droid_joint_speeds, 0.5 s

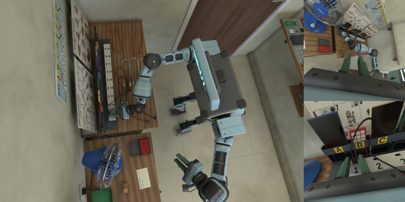R joints 125 4 -122 80 23 -69 -65, 716 -26 58, 93 -9 -35, -9 -100 0, 27. L joints 108 65 -15 99 121 -98 -140, 430 345 430, 39 -75 -53, -35 -66 67, 22. Torso joints 357. Base. Camera 669 304 1436, -17 -25 -95, -97 22 11

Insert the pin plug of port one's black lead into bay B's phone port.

[0.30, 0.10, 0.10, 0.44, 0.71, -0.34, -0.37, 0.76, 0.00, 0.00, 0.00, 0.00, 0.00, 0.00, 0.00, 0.80, 0.001, 0.000, 0.000, 0.000]
